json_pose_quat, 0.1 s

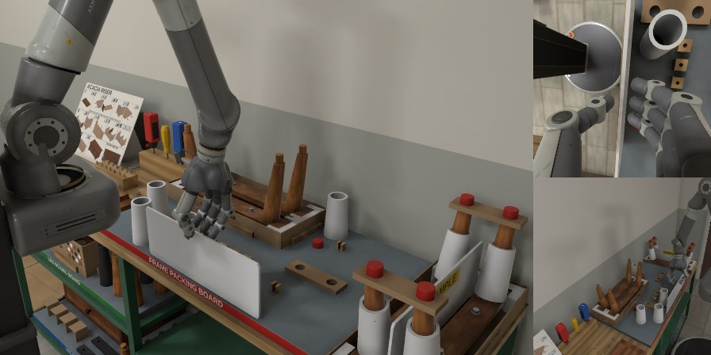R 350 -44 959, -14 16 -98, 99 12 -12, 22, tips 0 -24 176, 30 21 178, 0 21 178, -30 21 178. Base. Camera -206 -923 1515, 60 70 -39, 75 -66 0
{"arm": {"position": [0.350, -0.044, 0.959], "rotation": [0.105, -0.662, -0.742, -0.013], "gripper": 0.022, "thumb": [0.000, -0.024, 0.176], "index": [0.030, 0.021, 0.178], "middle": [0.000, 0.021, 0.178], "ring": [-0.030, 0.021, 0.178]}, "base": [0.000, 0.000, 0.000]}

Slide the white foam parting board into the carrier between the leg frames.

{"arm": {"position": [0.350, -0.044, 0.945], "rotation": [0.103, -0.664, -0.741, -0.012], "middle": [0.000, 0.022, 0.178]}}
